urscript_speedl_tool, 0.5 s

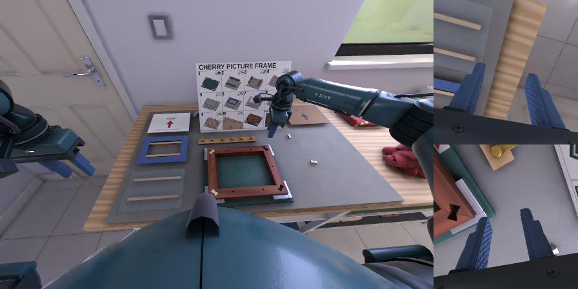R 226 415 451, -1 100 1, 19 -1 98, 34. L -352 316 196, 0 100 0, -99 0 -10, 46. Base. Head -4 48. Camera 1320, 0 74 67, 100 0 0

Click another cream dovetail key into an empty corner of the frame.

speedl(in_tool([-0.197, 0.100, 0.041, 0.01, -0.01, -0.46]), a=5) # right
rq_move(176) # right
speedl(in_tool([0.000, 0.000, 0.000, 0.00, 0.00, 0.00]), a=5) # left
rq_move(148) # left
set_base([0.000, 0.000, 0.000])
set_head([0.00, 0.00])
